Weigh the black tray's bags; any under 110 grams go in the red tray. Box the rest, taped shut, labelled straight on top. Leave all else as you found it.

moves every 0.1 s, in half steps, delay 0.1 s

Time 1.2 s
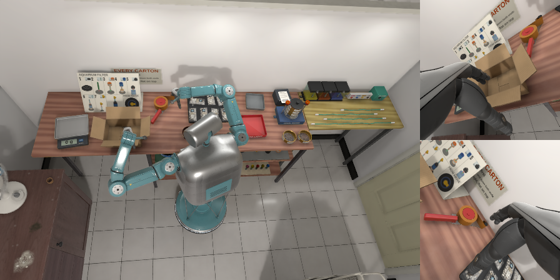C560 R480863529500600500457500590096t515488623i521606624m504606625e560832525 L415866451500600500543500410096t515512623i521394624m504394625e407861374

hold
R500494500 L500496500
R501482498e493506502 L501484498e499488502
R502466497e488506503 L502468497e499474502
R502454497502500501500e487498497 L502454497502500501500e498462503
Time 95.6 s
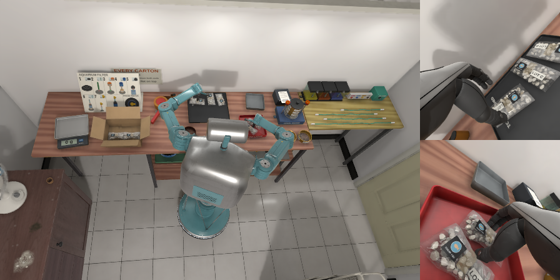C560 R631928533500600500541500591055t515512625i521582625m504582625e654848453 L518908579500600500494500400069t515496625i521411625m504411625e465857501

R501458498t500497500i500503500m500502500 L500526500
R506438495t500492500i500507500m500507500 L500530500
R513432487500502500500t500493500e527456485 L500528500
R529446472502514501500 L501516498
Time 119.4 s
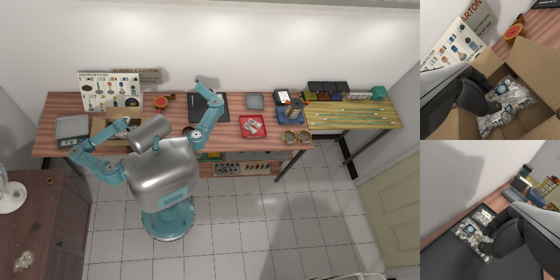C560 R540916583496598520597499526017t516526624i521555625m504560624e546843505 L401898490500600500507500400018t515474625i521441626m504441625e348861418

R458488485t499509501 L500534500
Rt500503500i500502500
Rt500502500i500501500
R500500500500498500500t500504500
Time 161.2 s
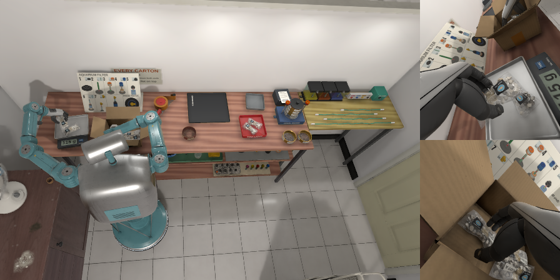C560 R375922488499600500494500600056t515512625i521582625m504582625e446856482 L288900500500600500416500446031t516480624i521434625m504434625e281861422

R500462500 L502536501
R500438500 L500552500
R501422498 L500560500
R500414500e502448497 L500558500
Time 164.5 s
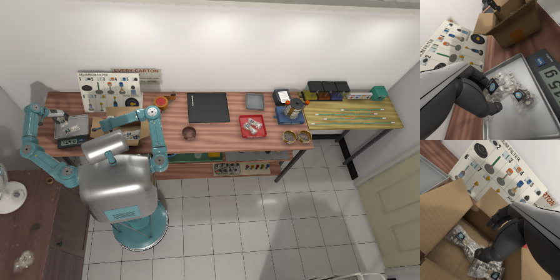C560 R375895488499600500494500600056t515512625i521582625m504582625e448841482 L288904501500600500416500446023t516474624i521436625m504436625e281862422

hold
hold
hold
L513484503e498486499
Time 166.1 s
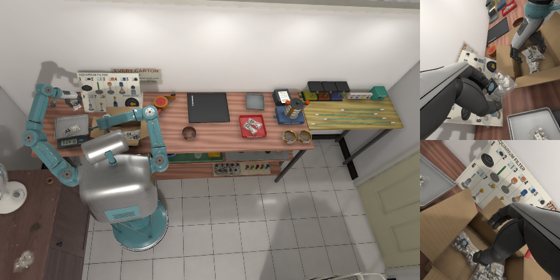C560 R367892490500600501484499599069t515505625i521589625m504589625e444840481 L324858506499600500416499446020t516472624i521438625m504437625e290843433

R422468513502472501500 L568412510
R425470512503472502500 L565414510
R431472510503476502500 L561422509
R447478509503482502500 L549440508
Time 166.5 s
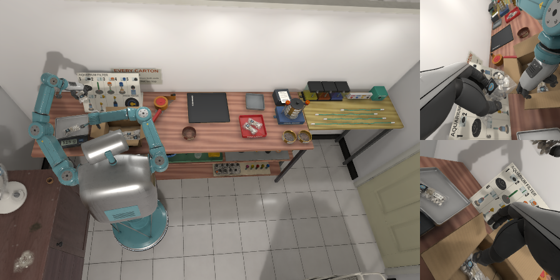C560 R351885492499600502465498594069t515505625i521589625m504589625e435839477 L338840509500600500416500446020t516472624i521438625m504437625e301832440

R464484507502486501500 L535458504
R482494504 L516476502
R494498501502498501500 L504492501
hold
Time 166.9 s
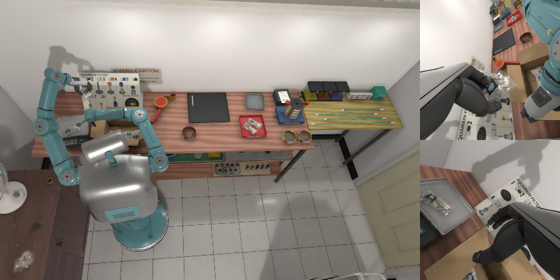C560 R344882493499600503458497591069t515505625i521589625m504589625e429839475 L344832510500600500416500446020t516472624i521438625m504437625e310825443

hold
B503503503
B509512509
B518525518
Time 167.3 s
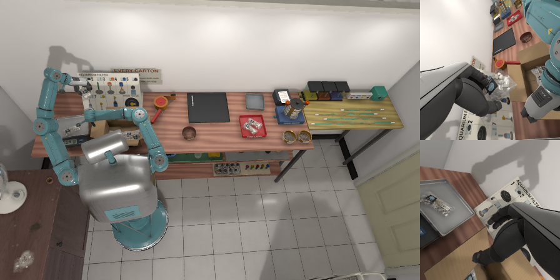C560 R344882493498600503457496590069t515505625i521589625m504589625e429839475 L344832509499600500416499445020t516472624i521438625m504437625e309825443

R492504501 B526536526
B531541531
B531541531
B527537527
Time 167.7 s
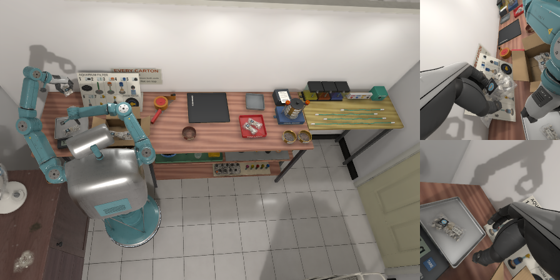C560 R315883496498600503450496586069t515505625i521589625m504589625e405839483 L313832512500600500421500438020t516472624i521438625m504437625e288825443

B520528520
B511515512
hold
hold
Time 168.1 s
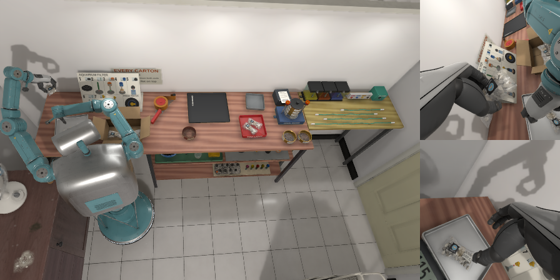C560 R296883496499600503445497584069t515505625i521589625m504589625e383839489 L293833512500600500425500434020t516472624i521438625m504437625e270825441

hold
hold
hold
hold
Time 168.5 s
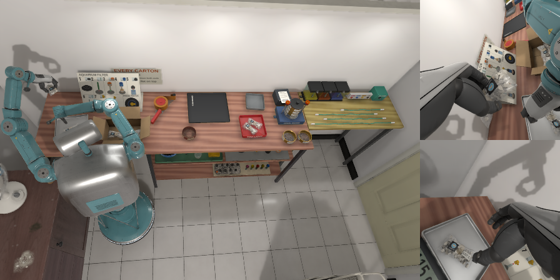C560 R297883495498600503445496584069t515505625i521589625m504589625e384839489 L295832511500600500425500434020t516472624i521438625m504437625e270825441

hold
R500516500 L500514500
R500536500 L500532500
R500558500 L500552500
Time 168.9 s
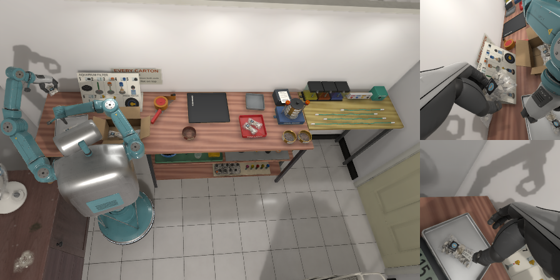C560 R297885495498600503445496584069t515505625i521589625m504589625e384839489 L295834511499600500425500434020t516472624i521438625m504437625e270826441

R500572500 L503560500
R501580498 L501552498
R501576498e499556504 L501538498
R501560498e500552503 L500520500
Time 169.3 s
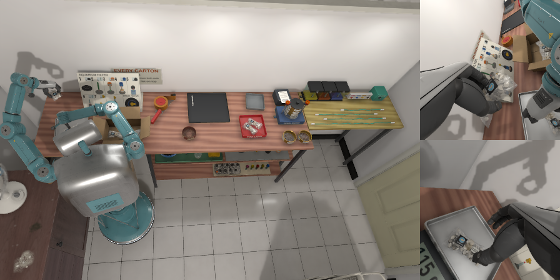C560 R297900495498600503445496584069t515505625i521589625m504589625e384847490 L295845511500600500425500434020t516472624i521438625m504437625e264834439

R500542500e502542501 L500506500
R500520500e500524500
R500506500
hold
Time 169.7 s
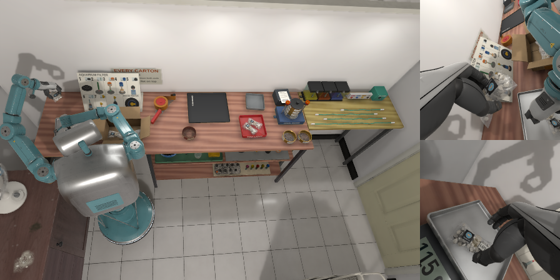C560 R298907495498600503445496584069t515505625i521589625m504589625e384856491 L295847511500600500425500434020t516472624i521438625m504437625e263836439

hold
R503520500
R504540501e504532501
R504546501e506546499
R504542501
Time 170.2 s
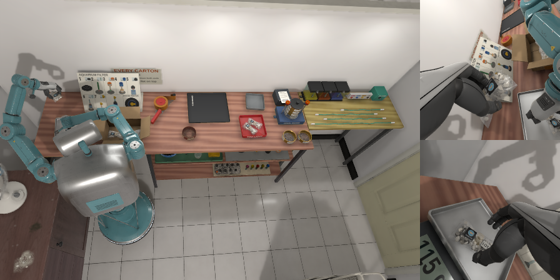C560 R298911495498600503445496584069t515505625i521589625m504589625e384859491 L295847511500600500425500434020t516472624i521438625m504437625e263836439

R503538500
R500534500e501528496
R500520500e501522496
hold
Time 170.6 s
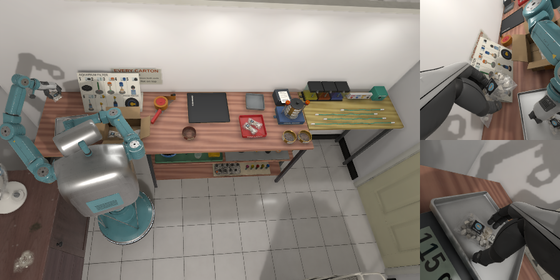C560 R299919495498600503445496584069t515505625i521589625m504589625e385866490 L295847511500600500425500434020t516472624i521438625m504437625e263836439

hold
Rt500503500i500497500m500497500
Rt500508500i500491500m500492500
Rt500512500i500487500m500488500
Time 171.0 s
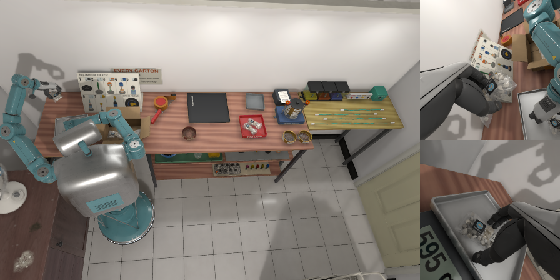C560 R298920495498600503445497584069t515505624i521588625m504589625e385867490 L295847511500600500425500434020t516472624i521438625m504437625e263835439

Rt500512500i500488500m500488500
Rt500511500i500488500m500488500
Rt500511500i500488500m500488500
Rt500511500i500488500m500488500
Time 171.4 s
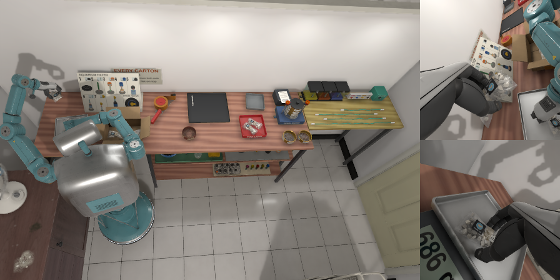C560 R299920495498600502445497584046t515513625i521574625m504574625e385867490 L295847511500600500425500434020t516472624i521438625m504437625e263835439

Rt500511500i500488500m500488500
Rt501512500i500494500m500495500
Ri500494499m500494499
Rt501508499i500494499m500497499
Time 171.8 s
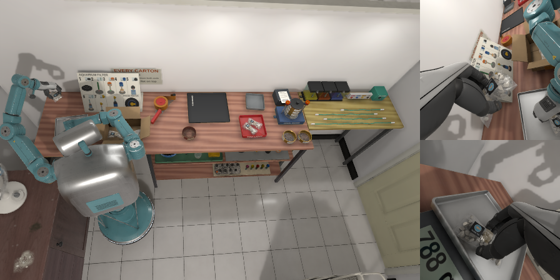C560 R298920495498600502445497584030t515518625i521563626m504563626e385867490 L295847511500600500425500434020t516472624i521438625m504437625e263835439

Rt501512498i499491498m500494499
Rt501513497i499491498
Rm501495499
Rm501495498
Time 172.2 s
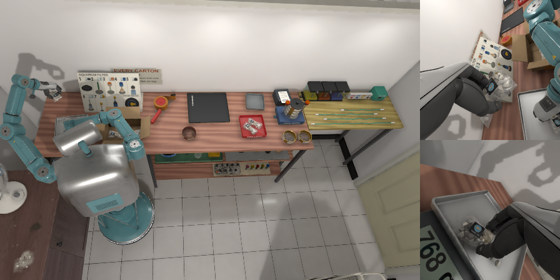C560 R299920495498600502445497584025t515520625i521559626m504561626e385867490 L295847511500600500425500434020t516472624i521438625m504437625e263835439

hold
hold
R499486502
R502466501
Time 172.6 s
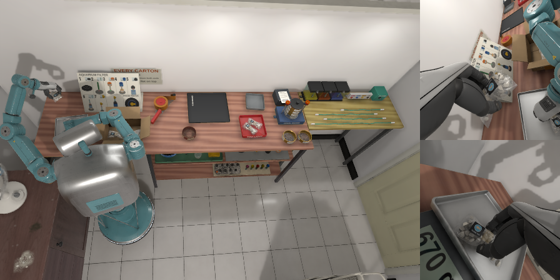C560 R298920495498600503445497584023t515521625i521558626m504560626e385867490 L295847511500600500425500434020t516472624i521438625m504437625e263835439

R503448500
R508438499500498500500
R523432500500488500500i500496499
R540430501500476500500t500503500
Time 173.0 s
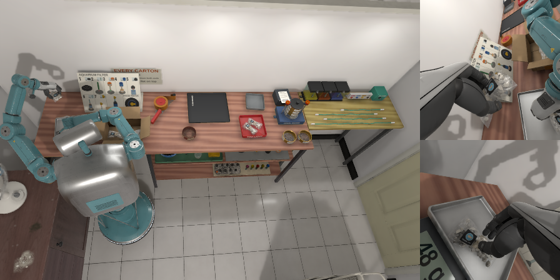C560 R299911495498600503445497583011t516529623i521554624m505557624e386863491 L295847511500600500425500434020t516472624i521438625m504437625e263835439

R557426501498470499500m500499500e569460538
R553438501498472499500t499500501i500506501m500502501e558464530
R527466501t499502501
R506492499t499503501
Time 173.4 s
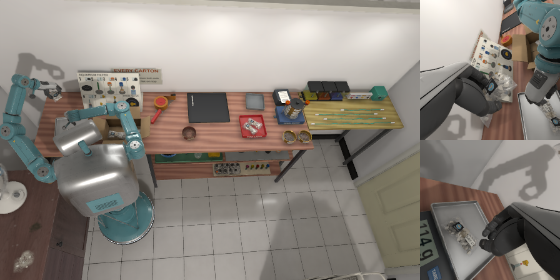C560 R309896496498600502430497572008t516532623i521553624m505556624e398856498 L295847511500600500425500434020t516472624i521438625m504437625e263835439

Rt500501500i500501500
Ri500501500
Rt500499500i500502500m500503500
R493506499500502500500t500494500i500508500m500508500
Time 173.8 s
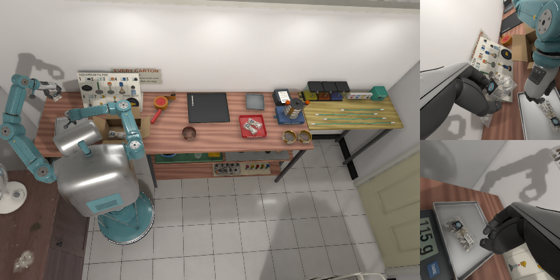C560 R310895495498600502429497570010t515534624i521558625m505558625e399855499 L295847511500600500425500434020t516472624i521438625m504437625e263835439

R481516495500506500500t500489500i500513500m500513500
R472526494498510499500t500484500i500516500m500516500
R468530493498512499500t500482500i500518500m500518500
R468532493498512499500t500485500i500514500m500514500
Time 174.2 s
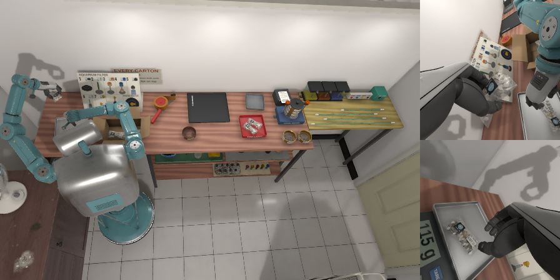C560 R307898495498600502432498573032t515524624i521571625m504570625e395857497 L295847511500600500425500434020t516472624i521438625m504437625e263835439

R468532493498512499500t500491500
R468532493500514500500
R465530493500514500500
R468530493498512499500
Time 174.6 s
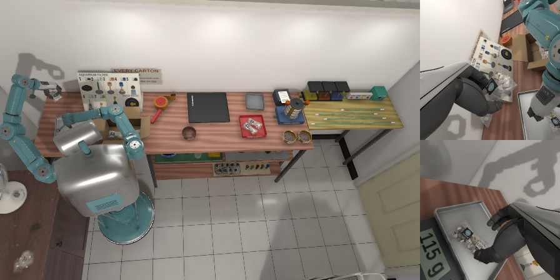C560 R300905493499600501439499579060t515510624i521584625m504584625e386860492 L295847511500600500425500434020t516472624i521438625m504437625e263835439

R474526495498510499500
R484516498
R494506498
hold
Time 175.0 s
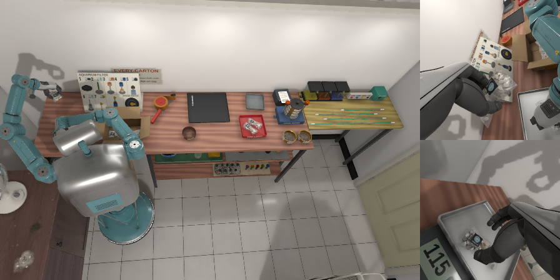C560 R294910492500600500445501583060t515509624i521584625m504584625e380862487 L295847511500600500425500434020t516472624i521438625m504437625e263835439

hold
hold
R500514500
R500526500
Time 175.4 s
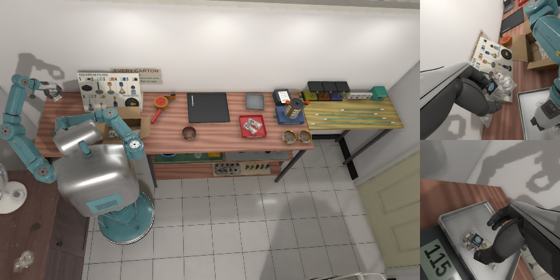C560 R294910492500600500445500583060t515509624i521584625m504584625e380862487 L295847511500600500425500434020t516472624i521438625m504437625e263835439

R500534500
R499536502e500512497
R500534500
R500528500
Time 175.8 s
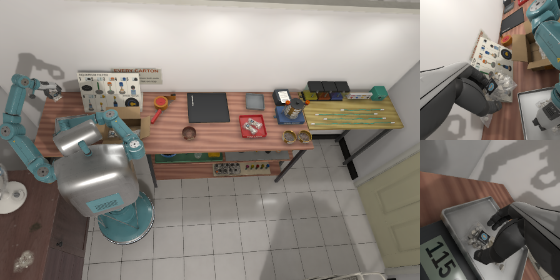C560 R294918492500600500445500583060t515509624i521584625m504584625e380866487 L295847511500600500425500434020t516472624i521438625m504437625e263835439

R500518500
hold
hold
Rt500504500i500497500m500497500
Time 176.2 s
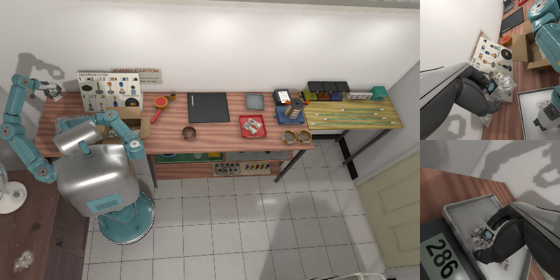C560 R294920492500600500445500583060t515510624i521584625m504584625e380867486 L295847511500600500425500434020t516472624i521438625m504437625e263835439

Rt500510500i500491500m500492500
Rt500513500i500488500m500488500
Rt500512500i500488500m500489500
Rt500510500i500488500m500489500
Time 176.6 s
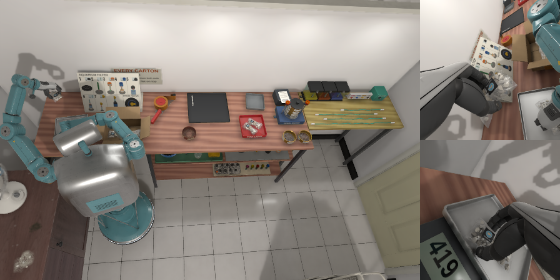C560 R294920492500600500445500583047t515516624i521578625m504577625e380867486 L295847511500600500425500434020t516472624i521438625m504437625e263835439

Rt500510500i500488500m500489500
Rt500511500i500487500m500488500
Rt501503499i500497499m500499499
Rt501510498i500493498m500497499
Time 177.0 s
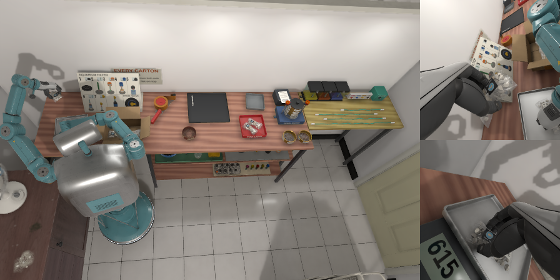C560 R294920492500600500445500583029t515522625i521567626m504565626e380867486 L295847511500600500425500434020t516472624i521438625m504437625e263835439

Rt501514497i500491497m500496498
Rm500494499
Ri500493499
hold
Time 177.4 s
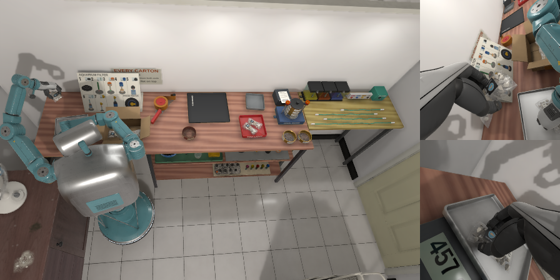C560 R294920492500600499445500583023t515526624i521563625m504564625e380867486 L295847511500600500425500434020t516472624i521438625m504437625e263835439

hold
hold
hold
R500492500
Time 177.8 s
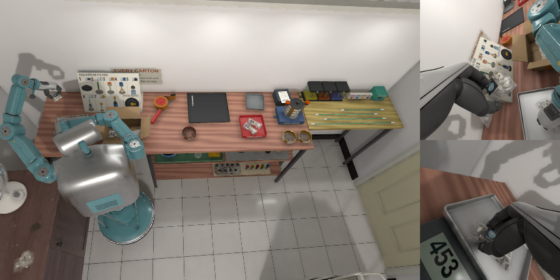C560 R294920492500600499445500583022t515526624i521562625m504564625e380867486 L295847511500600500425500434020t516472624i521438625m504437625e263835439

R500482500
R499472502m500496499
R500466500
R500458500i499495499
